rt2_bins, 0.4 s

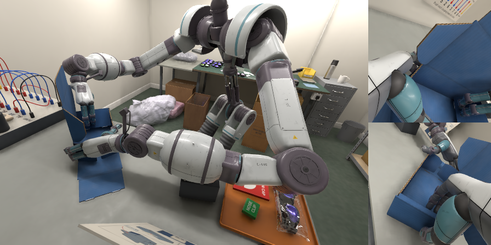R 678 -130 54, 1 2 -100, 7 100 2, 43, tips 21 29 152, 30 91 154, 6 92 155. L 676 62 70, 4 -93 -36, -96 -14 24, 119, tips 25 38 135, 30 -153 135, 6 -144 148. Base. Camera 668 677 491, -46 -72 -51, -87 49 9

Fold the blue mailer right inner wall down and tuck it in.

0 127 127 127 128 128 130 175 128 129 128 128 127 128 128 127 127 128 128 128 128 128 128 0 128 128 128 128 128 128 128 128 128 128 128 128
